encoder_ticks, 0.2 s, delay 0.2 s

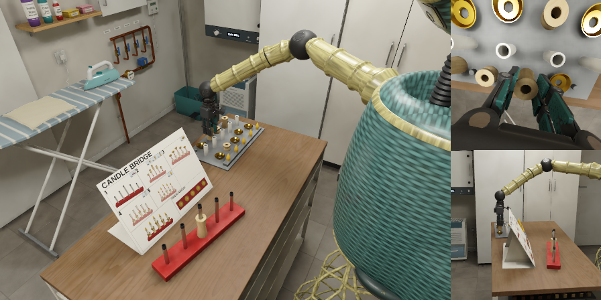R joints 100 36 44 67 -64 -58 28, 907 -395 74, 0 -1 -100, 13 99 -1, 34. Torso joints 804. Base. Camera 142 716 947, 42 -69 -60, -86 -51 -1
3182,2453,2551,2807,1317,1389,2364,34,804,0,0,2048

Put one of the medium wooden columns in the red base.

3260,2471,2554,2852,1321,1329,2378,24,805,0,0,2048
